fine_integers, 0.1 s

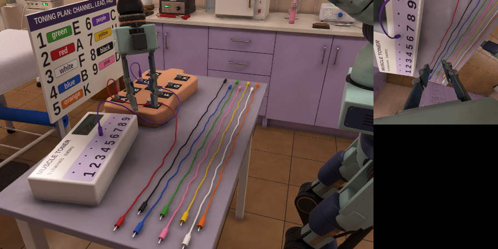R 559 347 202, -18 15 -97, -67 -74 1, 40. Base. Camera 133 965 549, 38 -78 -49, -90 -44 -1
55884,34691,20234,-28426,11023,3358,3972,0,0,0

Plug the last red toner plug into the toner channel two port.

53413,38381,20134,-26909,12374,4994,3973,-11,9,0
